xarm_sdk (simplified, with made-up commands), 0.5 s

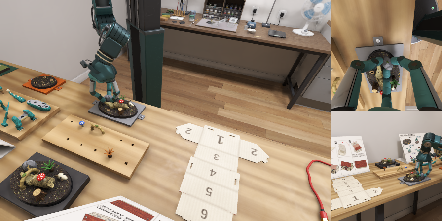R 189 292 35, 0 0 -100, -100 -3 0, 23, tips 0 -19 152, 17 10 152, -17 10 152. Base. Camera 307 887 477, -42 -62 -66, -85 52 5
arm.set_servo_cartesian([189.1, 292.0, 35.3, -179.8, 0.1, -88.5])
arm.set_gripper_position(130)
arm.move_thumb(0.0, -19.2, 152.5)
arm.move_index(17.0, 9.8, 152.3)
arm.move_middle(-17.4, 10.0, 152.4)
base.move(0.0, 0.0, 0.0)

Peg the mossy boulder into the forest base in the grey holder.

arm.set_servo_cartesian([189.0, 291.9, 35.2, -179.9, 0.1, -88.5])
arm.set_gripper_position(177)
arm.move_thumb(0.0, -23.4, 152.6)
arm.move_index(21.2, 11.5, 152.4)
arm.move_middle(-20.0, 11.4, 152.6)
base.move(0.2, 0.0, 0.0)
